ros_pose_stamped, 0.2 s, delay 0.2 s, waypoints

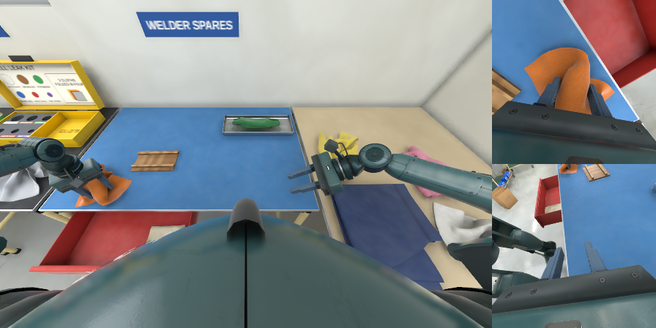R 370 -144 910, 1 82 -57, 100 -1 1, 41. L 393 516 825, 0 0 -100, -61 79 0, 52. Base. Head 0 52. Camera 105 0 1337, 62 0 -78, 0 -100 0
right_pose: {position: {x: 0.3701, y: -0.1440, z: 0.9102}, orientation: {x: -0.627, y: -0.625, z: -0.334, w: 0.324}}
right_gripper: {position: 0.0408}
left_pose: {position: {x: 0.3929, y: 0.5164, z: 0.8255}, orientation: {x: -0.324, y: 0.946, z: 0.000, w: 0.001}}
left_gripper: {position: 0.0519}
base: {forward: 0.0000, left: 0.0000, turn_left: 0.000}
head: {pan: 0.000, tilt: 0.899}

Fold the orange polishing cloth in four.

right_pose: {position: {x: 0.3702, y: -0.1440, z: 0.9105}, orientation: {x: -0.630, y: -0.623, z: -0.332, w: 0.324}}
left_pose: {position: {x: 0.3922, y: 0.5164, z: 0.8260}, orientation: {x: -0.324, y: 0.946, z: 0.000, w: 0.002}}
left_gripper: {position: 0.0398}
base: {forward: 0.0000, left: -0.0001, turn_left: 0.001}
head: {pan: 0.003, tilt: 0.891}
